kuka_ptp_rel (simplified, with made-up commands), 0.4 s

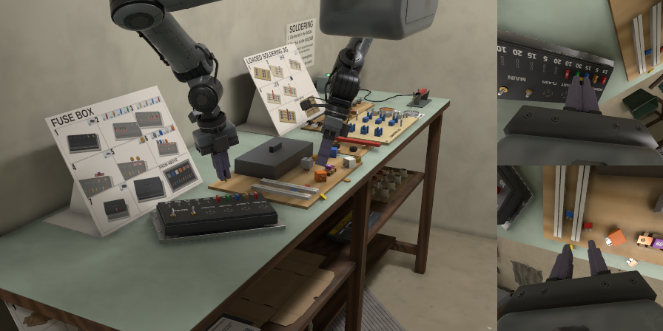R joints 47 63 -118 130 -12 -43 -82, 186 -179 91, 14 29 -95, 32 -92 -24, 30. L joints 79 31 -122 109 -47 -12 -57, 328 99 115, -10 -20 -97, -62 -75 22, 5. Torso joints 631. Base. Camera -436 1377 649, 45 -83 -33, -88 -48 1

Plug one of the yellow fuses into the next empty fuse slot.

R: PTP_REL {A1 -1.45, A2 2.93, A3 0.28, A4 -3.96, A5 -12.74, A6 -3.23, A7 31.02}
L: PTP_REL {A1 -0.22, A2 -5.38, A3 -3.36, A4 -4.81, A5 -4.36, A6 -5.76, A7 -1.75}
L: GRIP(0.0)
